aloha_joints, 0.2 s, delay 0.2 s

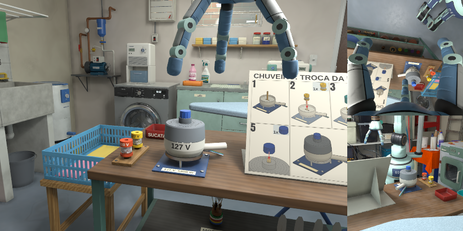R joints 37 -8 112 7 68 -129, 284 -199 1078, 0 0 -100, 0 100 0, 142, tips 0 -82 147, 71 41 147, -71 41 147. Torso joints 208. Base. Camera -42 -328 1079, 81 54 -21, 56 -83 2
[0.641, -0.137, 1.949, 0.115, 1.187, -2.247, 1.00, 0.000, -0.082, 0.147, 0.071, 0.041, 0.147, -0.071, 0.041, 0.147, 0.208, 0.000, 0.000, 0.000]

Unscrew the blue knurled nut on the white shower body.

[0.642, -0.145, 1.955, 0.115, 1.187, -2.248, 1.00, 0.000, -0.082, 0.147, 0.071, 0.041, 0.147, -0.071, 0.041, 0.147, 0.208, 0.040, -0.019, -0.001]
